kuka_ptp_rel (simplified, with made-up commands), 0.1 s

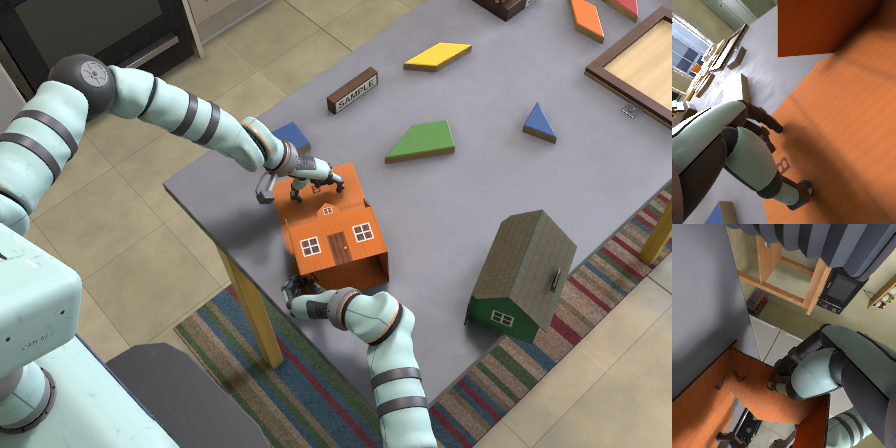R joints 33 25 -49 91 -96 60 24, 382 65 60, 45 76 -47, -86 52 0, 0, tips 12 33 104, 18 42 106, 4 44 105. L joints 80 48 -115 80 65 -14 52, 548 196 11, 0 0 -100, -86 52 0, 43, tips 11 -3 102, 12 -80 103, 5 -37 62. Torso joints 408. Base. Camera 77 -411 1115, 34 41 -85, 69 -72 -7

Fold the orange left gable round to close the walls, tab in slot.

R: PTP_REL {A1 -0.03, A2 0.03, A3 -0.01, A4 0.08, A5 -0.03, A6 -0.03, A7 0.05}
R: GRIP(0.4)
L: PTP_REL {A1 0.32, A2 0.43, A3 0.12, A4 0.66, A5 0.04, A6 -0.38, A7 0.16}
L: GRIP(40.2)
L: SET_index({index_x -0.4, index_y 1.9, index_z 0.4})
